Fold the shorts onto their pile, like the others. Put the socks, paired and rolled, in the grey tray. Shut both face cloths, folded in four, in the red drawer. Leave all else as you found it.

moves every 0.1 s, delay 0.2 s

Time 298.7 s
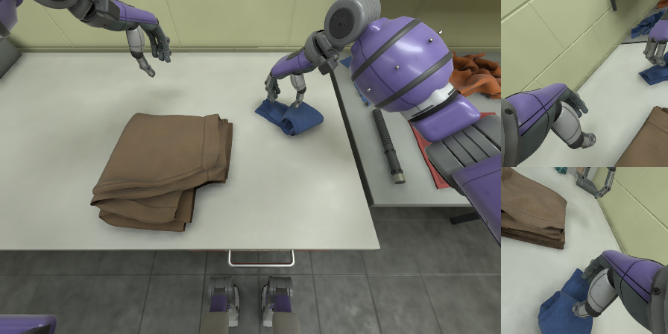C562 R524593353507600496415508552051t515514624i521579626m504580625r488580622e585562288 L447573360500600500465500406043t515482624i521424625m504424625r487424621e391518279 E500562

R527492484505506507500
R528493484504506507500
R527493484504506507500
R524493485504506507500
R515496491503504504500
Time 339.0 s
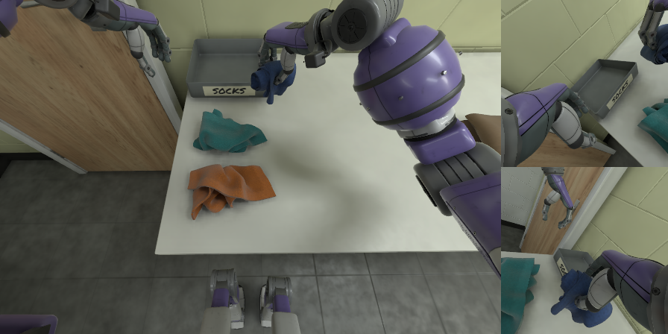C562 R514576355484597518436476573024t515526624i521565625m504565625r488560622e585570283 L447572360500600500465500406043t515482624i521424625m504424625r487424621e393518278 E500562

B500512500
B500511500
B500509500
B500508500
B500506500
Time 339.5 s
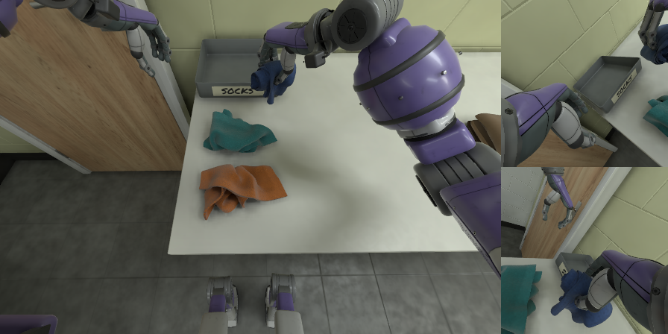C562 R514576355484597518436476573024t515526624i521565625m504565625r488560622e584570283 L447572360500600500465500406043t515482624i521424625m504424625r487424621e392518278 E500562

B500504500
B500503500
hold
hold
hold
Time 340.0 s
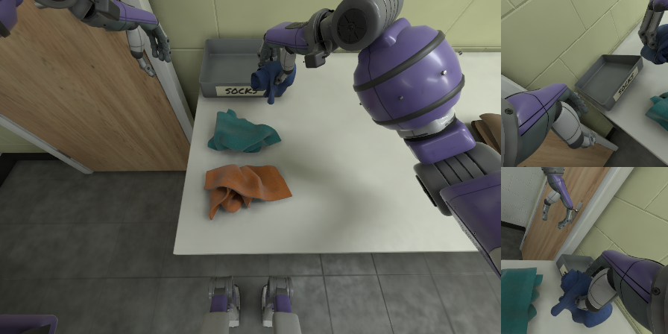C562 R514576355484597518436476573024t515526624i521565625m504565625r488560622e584570283 L447572360500600500465500406043t515482624i521424625m504424625r487424621e392518278 E500562

hold
R494500518501503501500
R487501535502507501500
R484501543502509501500
R485501543502508501500
